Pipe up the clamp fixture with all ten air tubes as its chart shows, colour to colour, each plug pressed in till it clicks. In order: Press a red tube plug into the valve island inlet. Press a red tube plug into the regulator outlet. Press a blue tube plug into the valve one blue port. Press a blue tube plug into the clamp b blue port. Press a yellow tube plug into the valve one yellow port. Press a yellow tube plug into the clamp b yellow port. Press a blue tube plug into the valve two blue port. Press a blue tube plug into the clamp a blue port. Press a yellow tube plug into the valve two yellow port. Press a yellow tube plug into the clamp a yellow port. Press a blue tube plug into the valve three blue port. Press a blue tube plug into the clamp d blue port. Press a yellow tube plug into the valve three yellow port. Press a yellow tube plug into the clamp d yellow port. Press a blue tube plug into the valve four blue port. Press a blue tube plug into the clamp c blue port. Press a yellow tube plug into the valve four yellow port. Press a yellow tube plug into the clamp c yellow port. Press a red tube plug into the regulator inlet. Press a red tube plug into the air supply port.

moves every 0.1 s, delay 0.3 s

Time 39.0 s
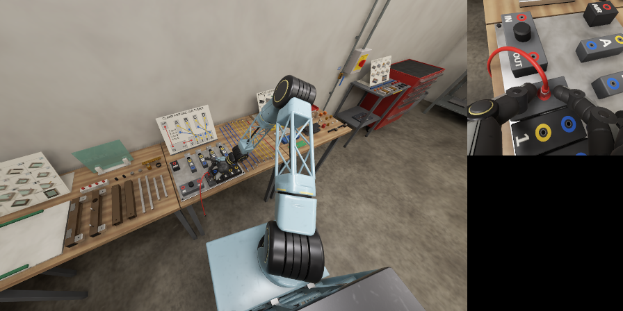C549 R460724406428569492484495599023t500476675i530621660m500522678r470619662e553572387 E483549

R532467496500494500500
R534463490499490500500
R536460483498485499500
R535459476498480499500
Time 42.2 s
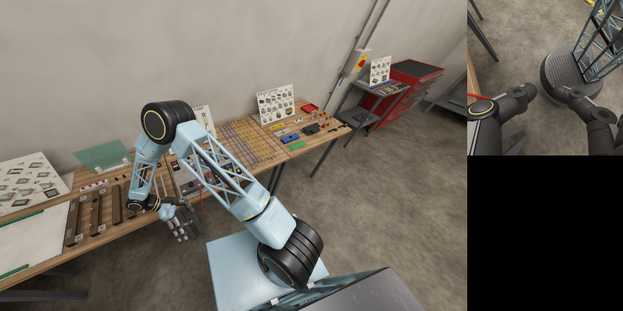C549 R440718333572569503504499400023t500476675i530625657m500522678r470623658e450573345 E483549

R505563514500474502500
R505561515500475502500e478542483
R505556517500476502500e482540485
R506550520500477502500e485535485
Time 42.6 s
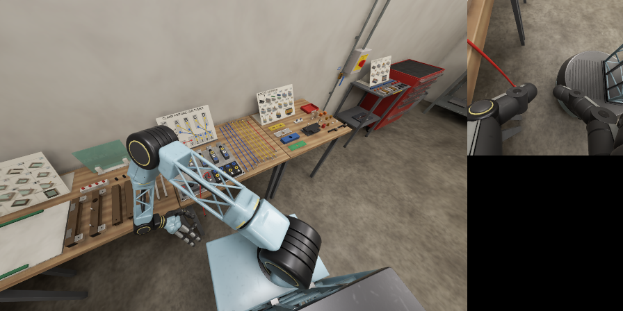C549 R438744336565570531543499410023t500476675i530625657m500522678r470623658e436591337 E483549

R505543521500479502500e488530486
R505538520500481502500e490528487
R504530519500484502500e493522490
R504523516500487501500e495516492
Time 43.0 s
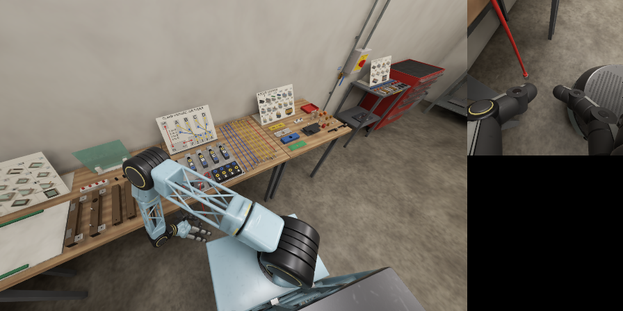C549 R439768343550570551572499430023t500476675i530625657m500522678r470623658e427608330 E483549

R504515512500491501500e497512495
R503509508500494501500e499507499
R501504504e500503501
R501502502e500501500
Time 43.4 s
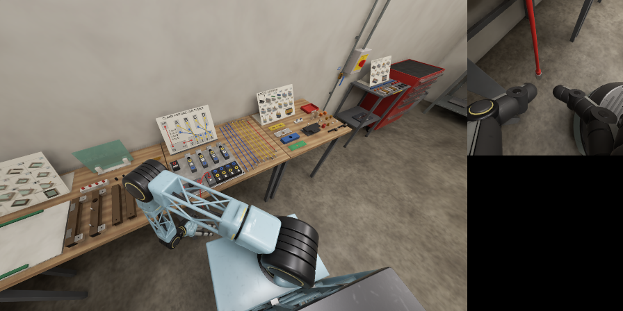C549 R440781351537570561586499449023t500476675i530625657m500522678r470623658e424619326 E483549

hold
hold
hold
hold
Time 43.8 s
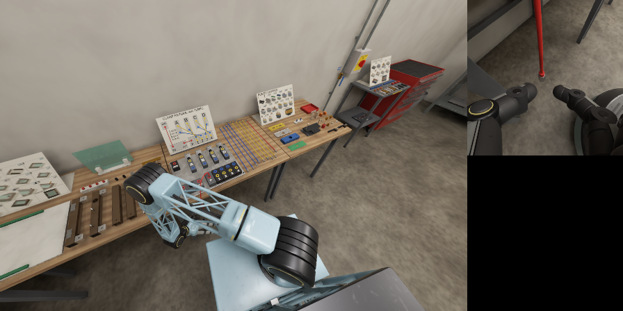C549 R441784353533571563589500454023t500476675i530625657m500522678r470623658e423621325 E483549

R502501501500497500500
R503502503499493500500
R505504506498487500500
R507505509497483500500
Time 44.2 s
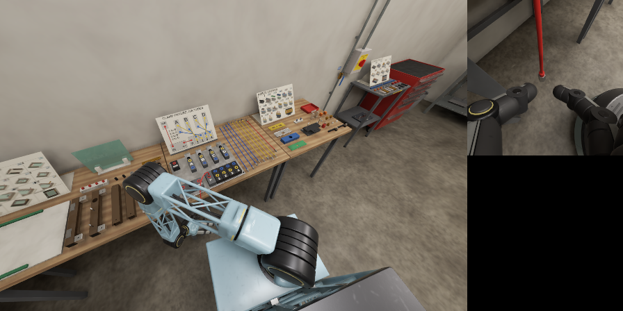C549 R441784353533571563589500454023t500476675i530625657m500522678r470623658e423621325 E483549

R508506511497482500500
R507508511498484500500
R505509510499489500500
R504509510499495500500e503509508
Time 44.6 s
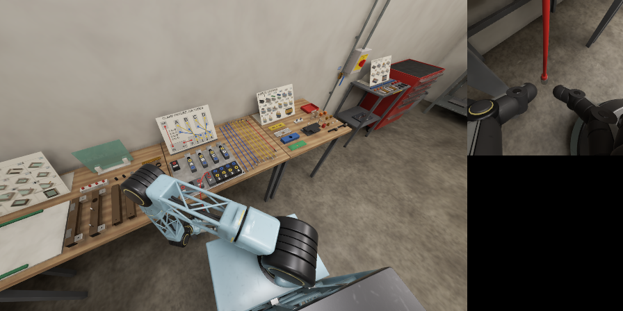C549 R442785356522572566595499469023t500476675i530625657m500522678r470623658e423621323 E483549

R502509509e504508510
R502510509
R501508506
R500503504
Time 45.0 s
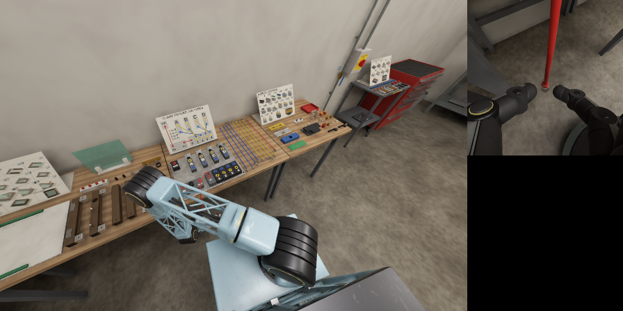C549 R444789360512574567599498485023t500476675i530625657m500522678r470623658e423624324 E483549

R501501502
hold
hold
hold
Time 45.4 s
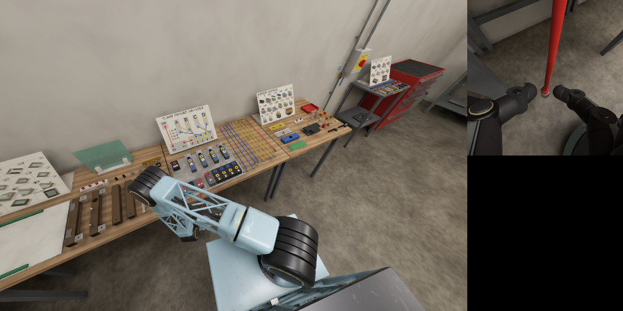C549 R445792363511574566599498485023t500476675i530625657m500522678r470623658e424627326 E483549

Rt500502500m500497500
Rt500504500m500496500
Rm500496500
Rt500504500m500496500
Rt500504500m500496500
Rm500496500
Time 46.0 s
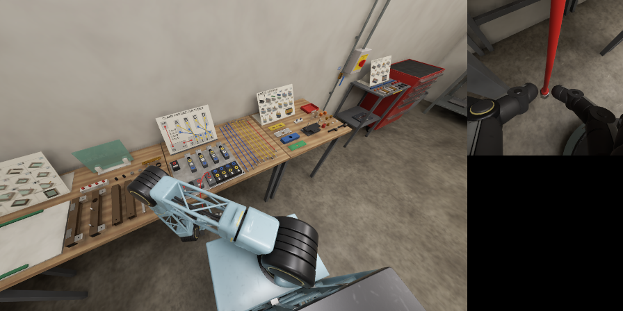C549 R445792363511574566599498485018t500478675i530625657m500519678r470623658e424627326 E483549

Rt500504500m500495500
Rt500499500m500499499
Rt500507497i500498502m500487494r500499500
Rt500515493i500494505m500476488r500496504
Rt500521490i500491508m500470484r500493506
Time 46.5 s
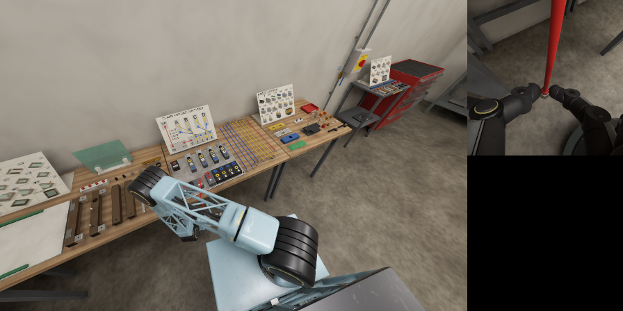C549 R445792363511574566599498485010t500482676i530625657m500515678r470623658e424627326 E483549

Ri500492507r500492506
Rt500521490i500492506m500470484r500492506
Ri500492506r500493505
Rt500521490m500469483r500494504
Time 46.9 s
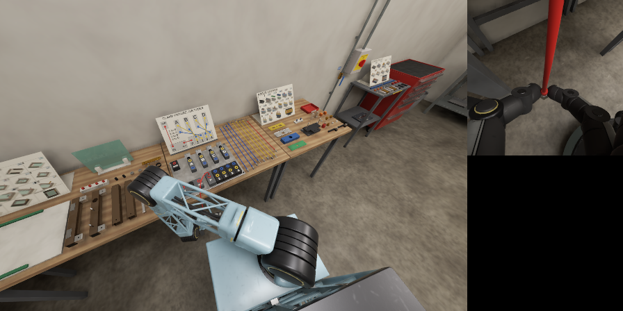C549 R445792363511574566599498485006t500483675i530618663m500512677r470617663e424627326 E483549

Ri500498501m500468483r500495503
Rt500522490r500496503
R500497499r500496502
R500493496500502500500i500497502
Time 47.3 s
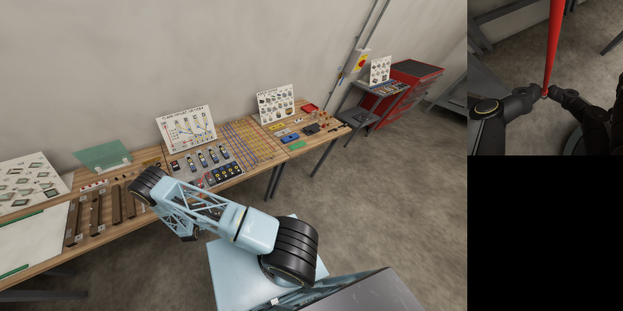C549 R445792363511574566599498485006t500484675i530609670m500512677r470609670e424627326 E483549

R500484491501507500500i500495503m500468482r500499500
R500474487502511500500r500497501
R499463482502515500500i500498501r500495502
R499453478502519500500i500498501r500495503e504456499
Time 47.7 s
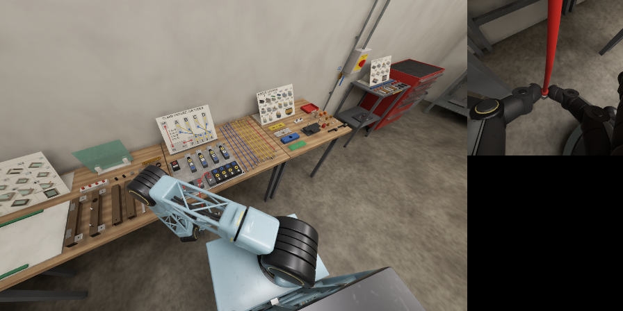C549 R445790362513574566599498483005t500484675i530607671m500513677r470603673e423626326 E483549

R499445477502522500500r500494503e509450504
R499441480502523499500e513447507
R498438484501524499500i500498501r500498501e518445510
R497436489501523499500r500498500e523446514
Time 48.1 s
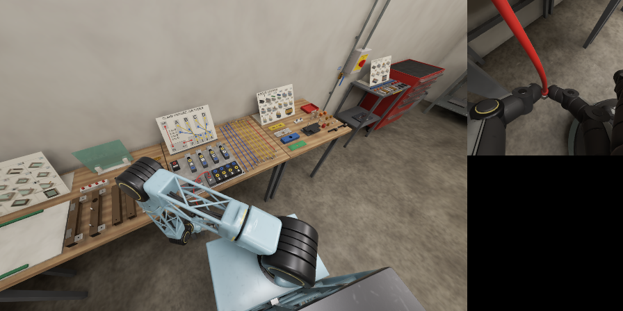C549 R445773354527572564592500461005t500484675i530603673m500513677r470599674e424612324 E483549

R498434494501523499500e528447518
R498434498500522499500
R497434502500522499500
R496434505500521499500
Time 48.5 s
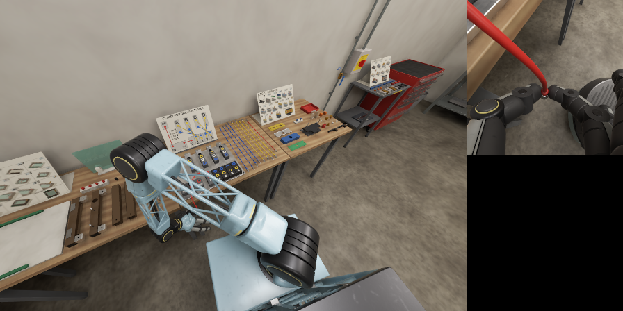C549 R445747347546571553575501434005t500484675i530601674m500513677r470595676e431589327 E483549

R494435509500520499500
R494436515500519498500
R492437521499517498500
R491438525499516499500
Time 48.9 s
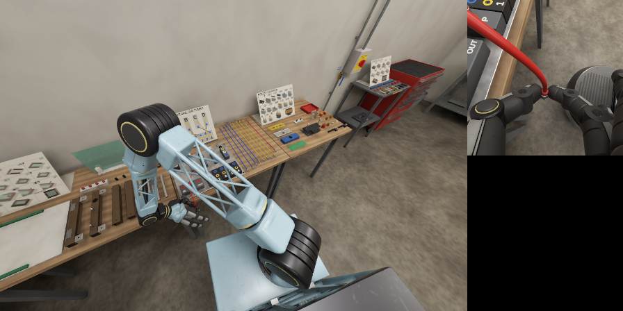C549 R444720348559571537552501415005t500484675i530601674m500513677r470594676e445567333 E483549

R491444529500514499500
R491453532501511499500
R491466536501507499500
R491479541
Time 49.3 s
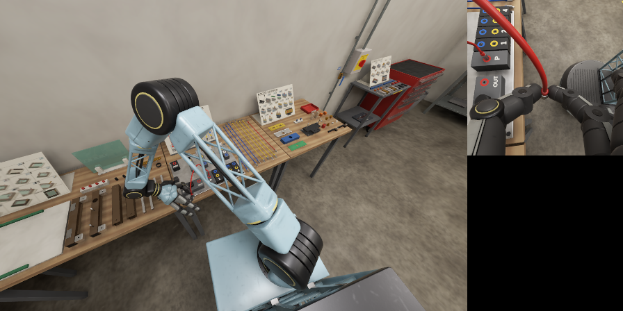C549 R440694356567571521531500405005t500484675i530601674m500513677r470594676e459552336 E483549

R493493544500500499500
R493507547500496499500
R495516545501493500500
R497522540501493500500
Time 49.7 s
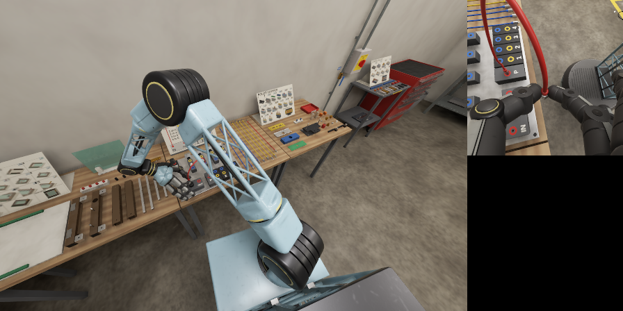C549 R437681371569571516523500403005t500484675i530601674m500513677r470594676e465548339 E483549

R500524532501494500500
R503527525501496501500
R505530517501497501500
R509531510
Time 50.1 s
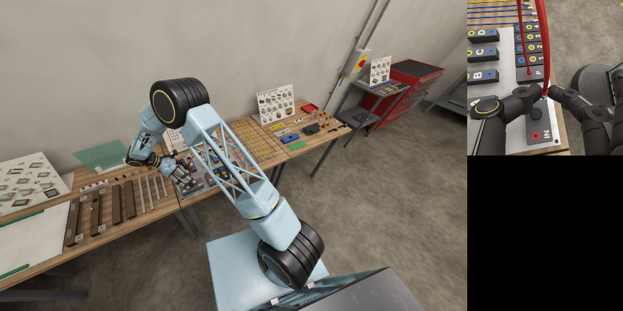C549 R435688389568570521530499405005t500484675i530600674m500513677r470594676e464555346 E483549

R510532506
R510531504
R509527504
R507523503
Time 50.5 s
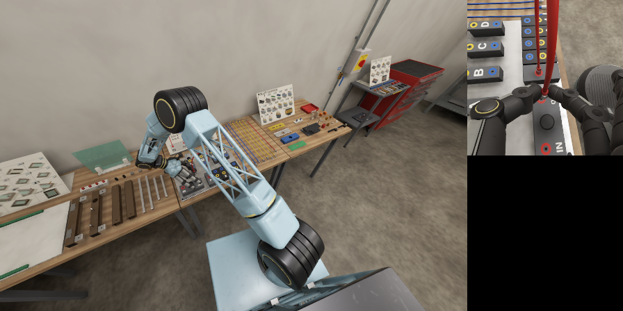C549 R438701395567570523533500406005t500484675i530601674m500513677r470594676e462564351 E483549

R505517503500500501500
R504511502
R502506501
R501502500
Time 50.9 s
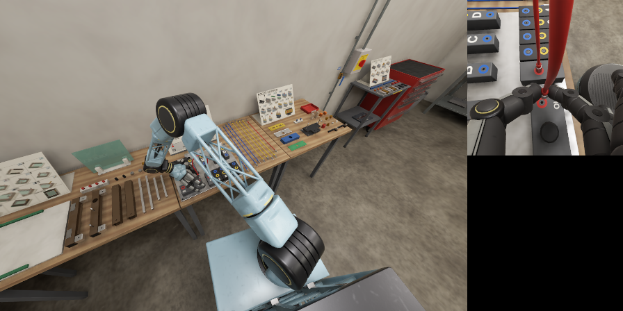C549 R441712397567570523533500406005t500484675i530601674m500513677r470594676e459570354 E483549

hold
hold
hold
hold
R499502500500500501500
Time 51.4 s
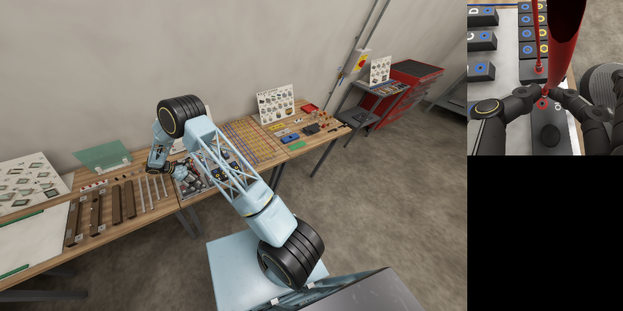C549 R441714397566571523533500406005t500484675i530601674m500513677r470594676e459572355 E483549

R498506500499500501500
R496510500498500501500
R495513500498500501500
R497513500
R499511500499500501500
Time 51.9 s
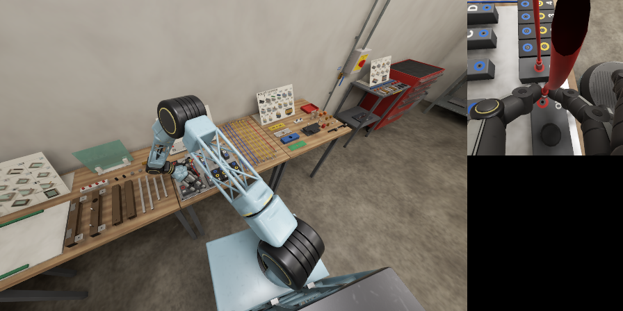C549 R441716397566572523533500406005t500484675i530601674m500513677r470594676e459573356 E483549

R499509500
R500509500
R500509500
R501509500
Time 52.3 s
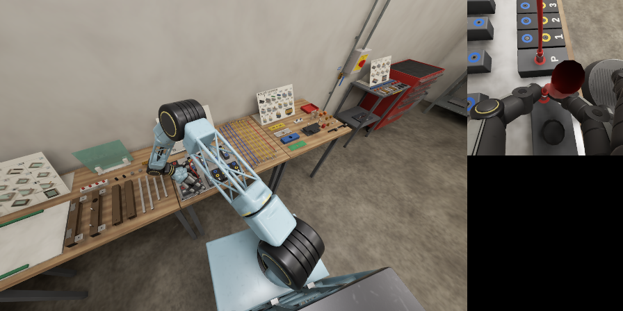C549 R439721397565573521533498406005t500484675i530601674m500513677r470594676e458577357 E483549

R501509500
R501508500
hold
hold
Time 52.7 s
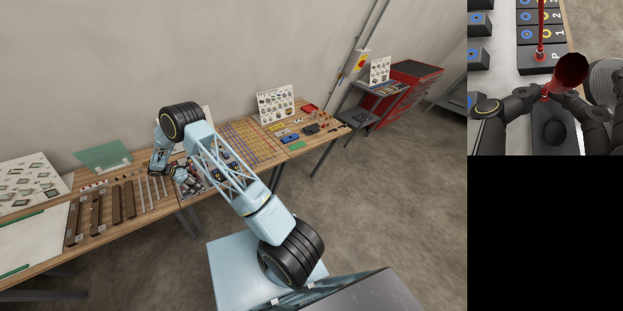C549 R439723397565573521533498406005t500484675i530601674m500513677r470594676e457579358 E483549

R501506500
Re502504503
hold
hold
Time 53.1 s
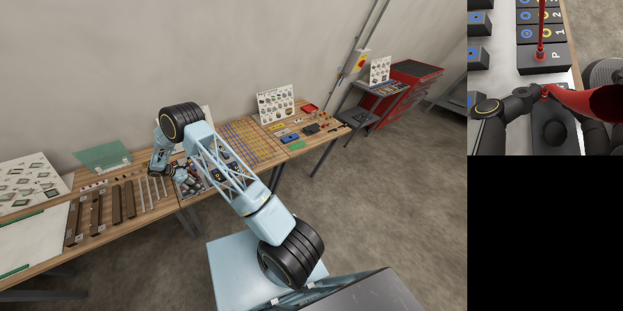C549 R439724397565573522533499406006t500484675i530601674m500513677r470594676e457580358 E483549

R501504500t500511495m500482492
R501502500t500499500m500499500
R501502500m500501500
hold
R501501500t500499500
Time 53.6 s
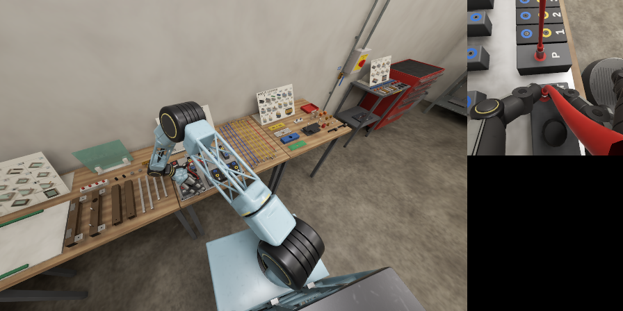C549 R439723397565573522533499406006t500484675i530601674m500513677r470594676e457579358 E483549

Ri500502499m500501500r500502499
Rt500496500m500504500
Rt500496500
hold
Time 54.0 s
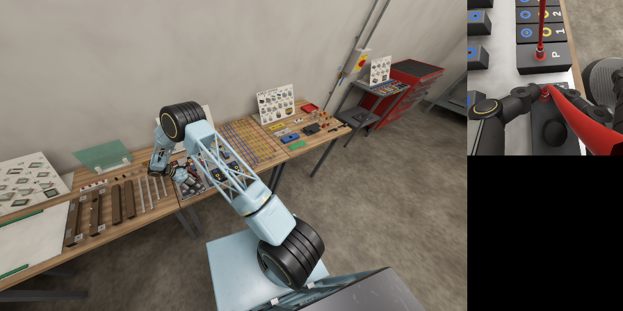C549 R439723397565573521533498406011t500481675i530601674m500515677r470594676e458579358 E483549

Ri500509494m500502500r500512494
R499498500i500513491m500502500r500516491
R496495499t500499501i500517488r500520488
R490489496i500514489r500517488
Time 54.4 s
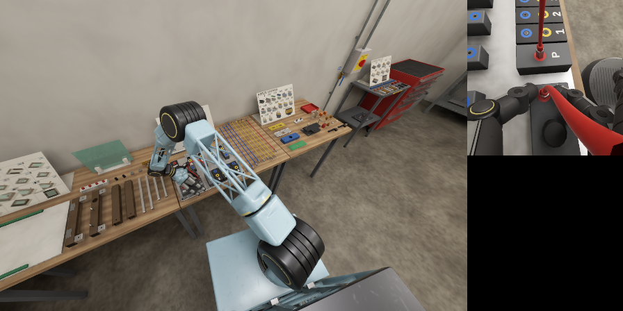C549 R439723397565573521533498406018t500478675i530602673m500519677r470596675e458579358 E483549

R484482494i500510492m500501501r500513491
R478474491
R475467487500501500500i500503497r500504497
R478463478500505501500
